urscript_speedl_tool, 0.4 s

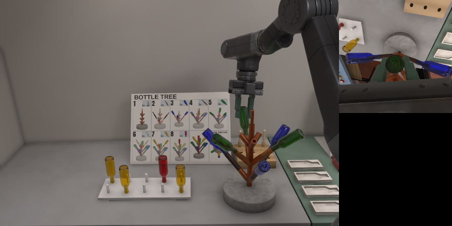R 238 455 1081, -11 96 -25, 98 15 15, 32. Base. Camera 712, -2 37 93, 100 5 0

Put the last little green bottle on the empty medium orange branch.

speedl(in_tool([0.000, 0.000, 0.000, 0.00, 0.00, 0.00]), a=5)
rq_move(138)
set_base([0.000, 0.000, 0.000])
